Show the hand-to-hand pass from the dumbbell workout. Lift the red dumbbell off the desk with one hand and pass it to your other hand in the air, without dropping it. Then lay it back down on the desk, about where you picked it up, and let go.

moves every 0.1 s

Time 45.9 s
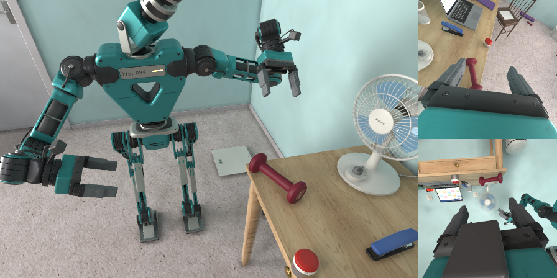C540 R438630364588541522471510595094e357644407 L553598417511559420406481473094e565623502

R500500500500500500466 L500500500500500500466
R506499505497498500500 L502506499501500502500
R516498512492495499500 L505517498504499506500
R525497518488492498500 L509528496506498510500
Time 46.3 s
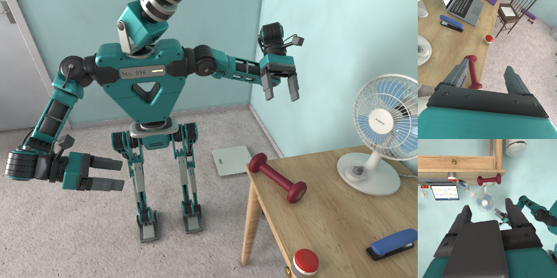C540 R441629367588542523468516593079e358644406 L554602416509562422407478472081e565625503

R530496522486490498500 L511536494508497512500
R532495525484490498500 L512542494510497514500
R533495525484490498500 L513545494510497515500
R532496524484490498500 L513547493510497516500
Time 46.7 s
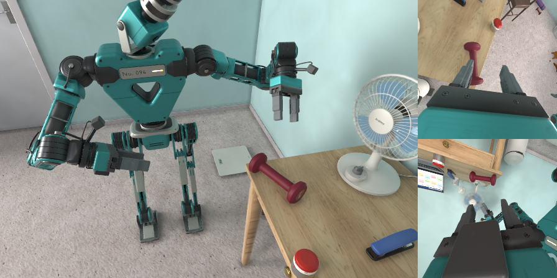C540 R457627378585546526454540579060e365645404 L560622413496574433415462462060e562629505

R532496524484490498500 L513549493510496515500
R532496524484490498500 L512549494510496515500e499500504
R532496524484489498500 L512549495510497515500
R532496524484489498500 L511543495509498512500
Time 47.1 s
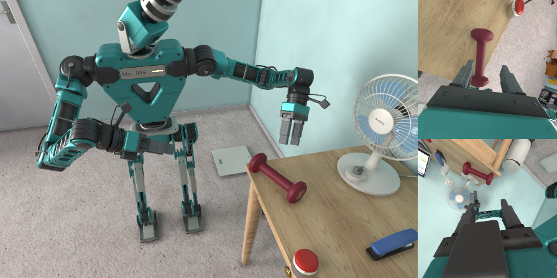C540 R471625389582551528444558559060e375644401 L566644410481581445428451452060e562630506

R532496523485490498500e527496495 L508534496507498510500
R529496522486491498500e526496497 L505521497504498506500
R526497519487492498500
R517498513491494499500
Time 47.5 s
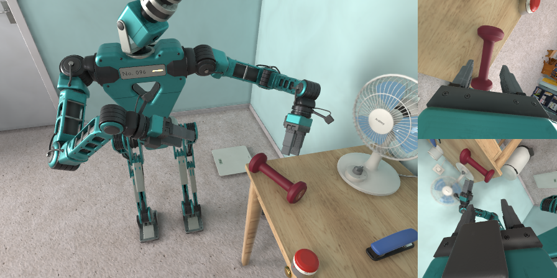C540 R484624398579555527439570537060e385642399 L567651409476583449432448448060e562629505

R507499505
R501500501 L500500500500500500500
hold
hold
hold
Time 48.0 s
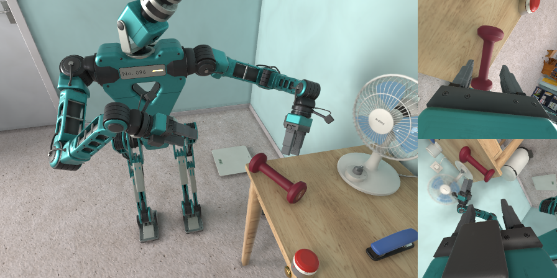C540 R485624398579555528438570536060e387641398 L568651409476583449432448448060e562629505

L496516491
L492532482
L490539477
L490540476
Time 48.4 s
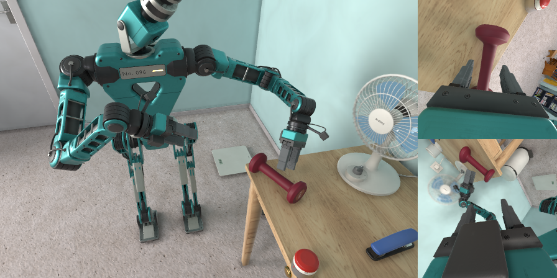C540 R485624398579555528439570536060e387641398 L564665401476583449432448448060e563628502

L491534479
L493524485499500500500
L496512492
L499504497
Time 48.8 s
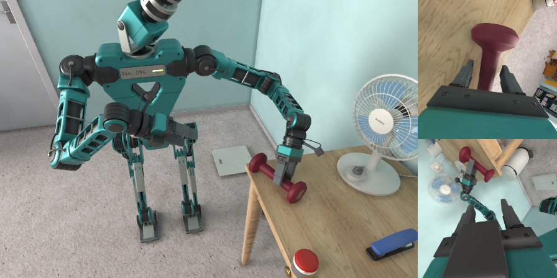C540 R485624398579555528438570536060e387641398 L561673396476582449432448448060e563631497

hold
L500500500500500500460
L500500500500500500460
L500500500500500500460
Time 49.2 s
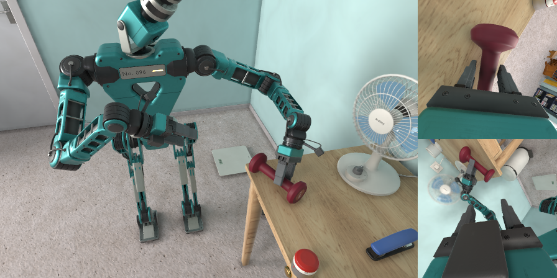C540 R485624398579555528438570536060e387641398 L561673396476582449432448448044e563631497

L500500500500500500460
L500500500500500500460
hold
hold
hold
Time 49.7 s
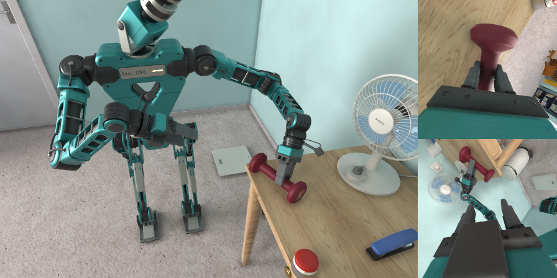C540 R485624398579555528439570536060e387641398 L561673396476582448432448448034e563631497

R506499504497498499500 L498488503500501500500
R512498508494496499500 L496475505
R519497514491494499500 L493459507498501501500e503489508
R524496519488492498500 L489451512497501502500e500494510
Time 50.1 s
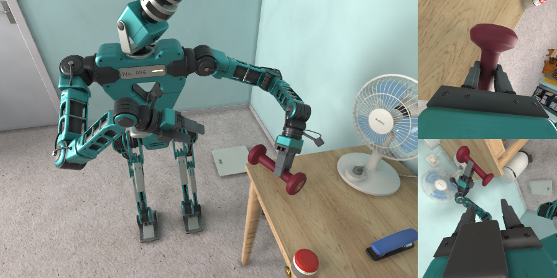C540 R491623403578557528437574524060e391640398 L559662399475582448432447450034e564628499

R529496522486491498500 L483452518497502502500e496502514
R530496523485490498500 L477456524496503502500e492510516
R531497523484490498500 L473459529495504503500
R531498523484490497500 L472461530495504503500
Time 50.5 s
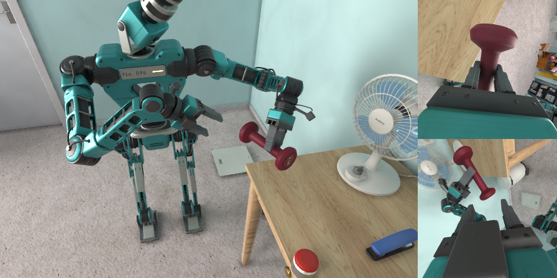C540 R505622412575561525438578496060e404634397 L549645410470578444431442456034e561632506

R531500523484490497500 L475466526496503502500
R530502522485490498500 L480473521497503502500
R529503521486491498500 L489484512
R526503520487492498500e524491509
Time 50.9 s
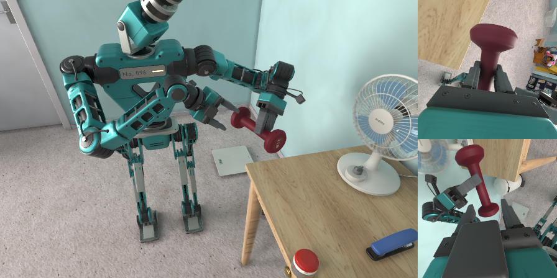C540 R518623422573564522443576470060e415628398 L543636417467575443430440460034e557636509

R520502515490494498500
R514502510493496499500 L500497500
R506501505496498499500
hold
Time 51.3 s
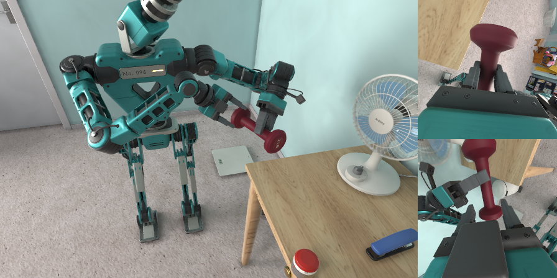C540 R524624426573565520446574459060e421625401 L543636417467575443431440461034e557636509

R499499500 L500497501500500501500
hold
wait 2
L499497500
hold
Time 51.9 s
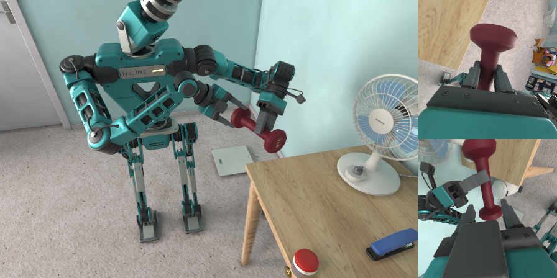C540 R524623426573565520446574460060e421625401 L543636417467575443431439461034e557636509

L499497501
hold
hold
R500500500
R509508503e504495500
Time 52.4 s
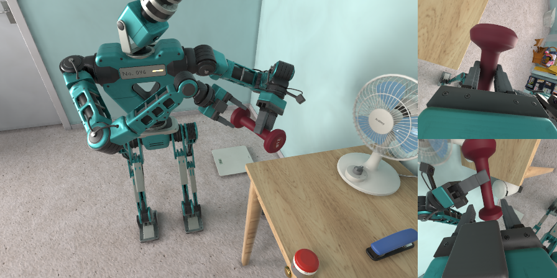C540 R524624426573565520446574460060e421625401 L542636417467575443431440461034e557636509

R526522508500500501500e513494506
R534529511e518494510
R531528510e517494510
R520519506e512496507
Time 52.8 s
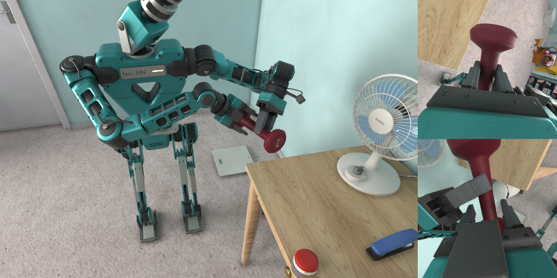C540 R537635429572566520445573460060e428622404 L542636417467575443431440461034e557636509

R509508503
hold
hold
R499500500501500500460
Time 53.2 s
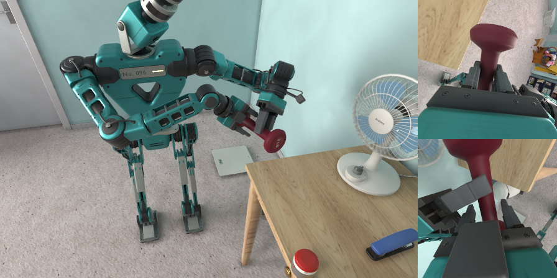C540 R538636430573566520445573460060e429622405 L542636417467575443431439461034e557636509

R500500500501500500460
R500499500500500500460
R500499501500500500460
R499500500500500500460
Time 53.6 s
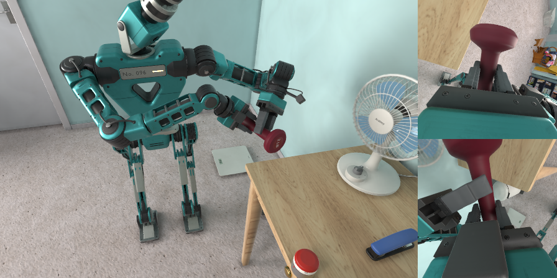C540 R538637430572566521445573460034e429622405 L542636417467575443431440461034e557636509

R499500500500500500463
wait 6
R500499501
hold
hold
L499500500500500500526
hold
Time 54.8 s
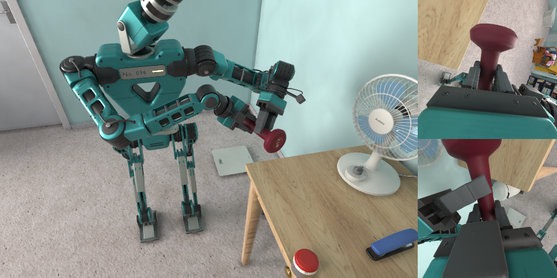C540 R538637430572566521445573460034e429622405 L542636417467575443431439461034e557636509

hold
hold
R500495500
hold
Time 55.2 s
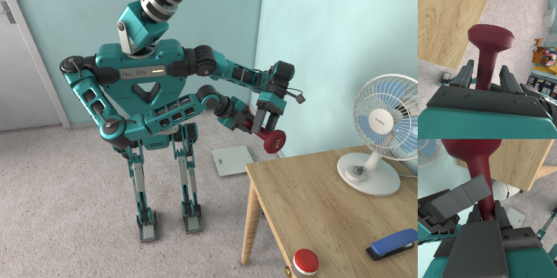C540 R539637430572566521444573461034e430622405 L542636417467575443431439461060e557636509

hold
hold
L502494504
L507484512
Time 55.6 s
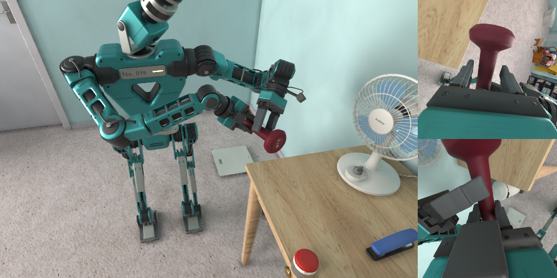C540 R539637430572566521444573461034e430622405 L543634418467575443431439461060e557636509

R501498497500501498500 L511474520499500501500
R504500493501503496500 L513467525497500502500
R509504486503506493500 L513464525494500503500
R513507480504509491500 L512465523489500506500e494508501
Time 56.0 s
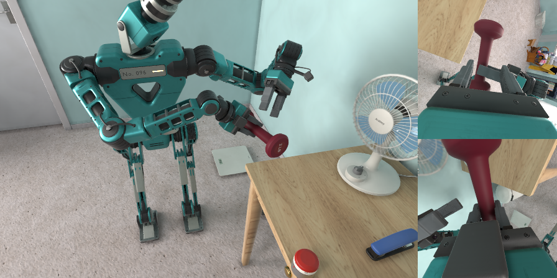C540 R542639426578560518447578467034e429624405 L549619429464569437433434465060e557637509

R516508475506511489500 L511467521486500508500e492507507
R518508472507512487500 L511468519485500509500e493507506
R518509471506512487500 L510471517485500509500e494508501
R517509473506512488500 L508476514487500507500
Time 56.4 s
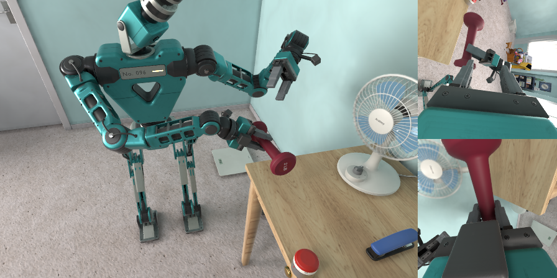C540 R550644413589545509457589484034e428632409 L554606437456548424443420482060e554641511

R514506479505510490500e502506505 L504484510492500504500
R510503484503507492500e501498500 L501492504497501502500
R506500490502504495500e501496498
Re500498499 L500500500500500500500
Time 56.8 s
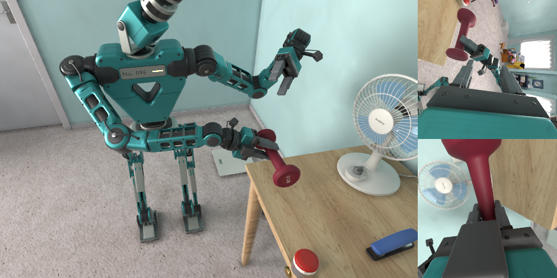C540 R553646407593536502464593493034e429633410 L555603438454543422445417486060e553642510

hold
hold
R500497500499500499500 L499500500
R500499500 L499502500
R500505500e499507499 L499507500e500508500
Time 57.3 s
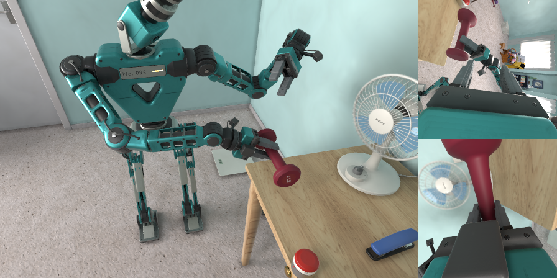C540 R554646407593536502464593493034e429633410 L555604438455543422445417486060e553642510

R499513500e499516499 L500514501e500516499
R499520500e499521500 L500521500e499521500
R499522500e499522500 L500524500e497523501
R500522500e499522500 L499524501e498523501
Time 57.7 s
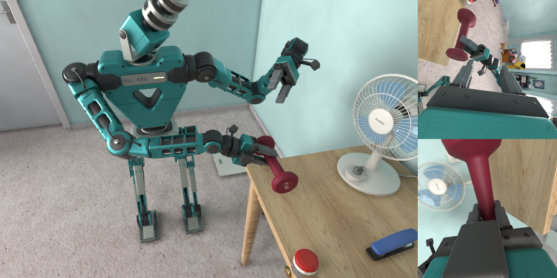C540 R553655407593536502464593493034e429641410 L555613438455543422445417486060e552651510

R500520500e499522500 L499522501e499522500
R500516501e499521499 L500519500e500520500
R499516501e499520499 L500519500e501520500
R499518500e499521499 L499520500e500521500
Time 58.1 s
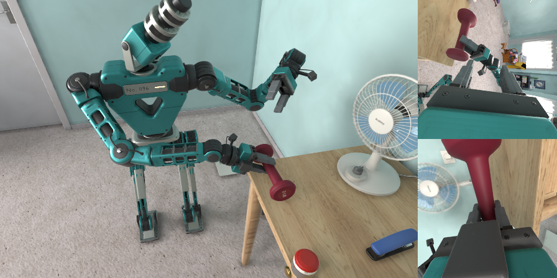C540 R554665407593536502464593493034e429650410 L555622438455543422445417486060e552660510

R499519499e499521500 L499520500e500521500
R500516500e500520499 L500517500e501519499
R500510500e500517498 L500512501e504515499
L500505501
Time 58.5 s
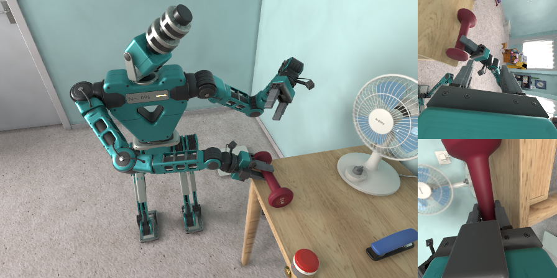C540 R554672407593536502464593493034e429659410 L555630438455543422445417486060e553668510

hold
hold
L499501500
hold
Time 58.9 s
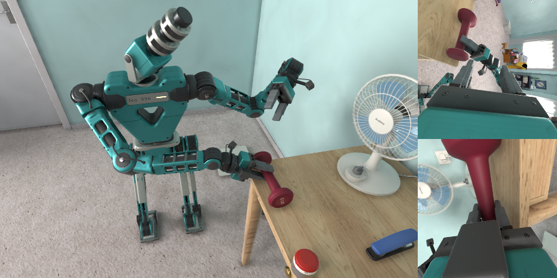C540 R554672407593536502464593493034e429659410 L555630438455543422445417486060e553669510

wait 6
R499499500499500499516
hold
hold
hold
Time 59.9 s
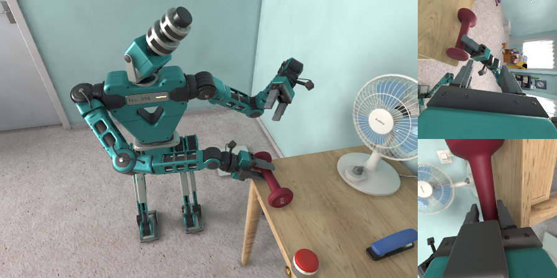C540 R553671407594535502465593492043e429659410 L555630438455543422445417486060e553669510

hold
R500502500
R499500500
R490497500
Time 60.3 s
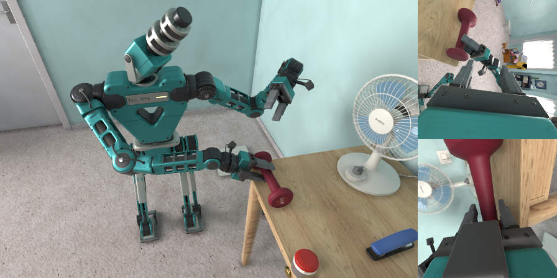C540 R553672407594535502465593492050e429660410 L555630438455543422445417486060e553669510

R479492499
R468487498
R460481499501500500530
R457475499
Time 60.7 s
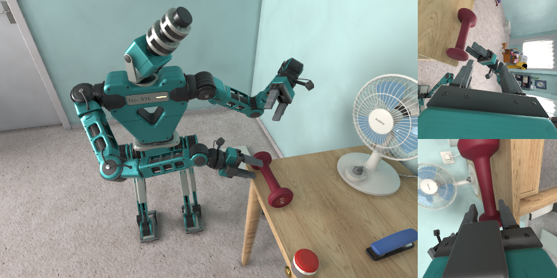C540 R540666407594535502465593492050e417663404 L555630438455543422445417486060e553669510

R458472499500500500500
R464474498
R472478499
R485487500
